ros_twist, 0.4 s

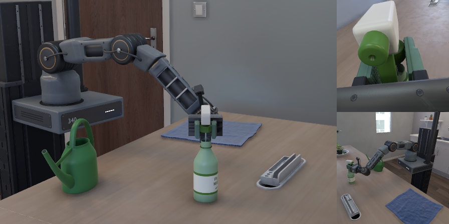R 755 -46 194, 62 -79 7, -79 -62 0, 31. Camera 1535 -1066 567, -65 72 -24, 75 66 -1

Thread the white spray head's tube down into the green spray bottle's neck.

twist: {linear: {x: 0.004, y: -0.001, z: -0.015}, angular: {x: 0.00, y: 0.00, z: 0.00}}
gripper: {position: 0.025}
